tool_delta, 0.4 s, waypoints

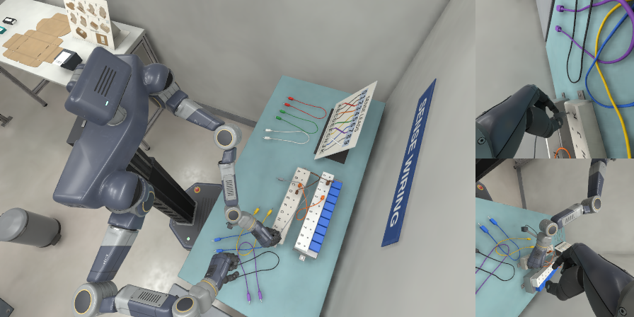R -116 914 52, 57 82 4, -7 0 100, 14, tips 15 26 124, 15 68 125, 6 43 74, -10 40 66, -22 39 59. L 37 1148 186, 76 62 20, -24 -1 97, 2, tips 16 -35 124, 16 -58 125, 7 -45 63, -10 -43 56, -22 -42 51. Base. Camera 1222, -11 89 44, 99 12 0

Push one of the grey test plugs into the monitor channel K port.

R500500500500500500499t500500500i500500500m500500500r500500500l500500500 L502500501500500500498t501479492i503520492r500501500l501500500 B500500500
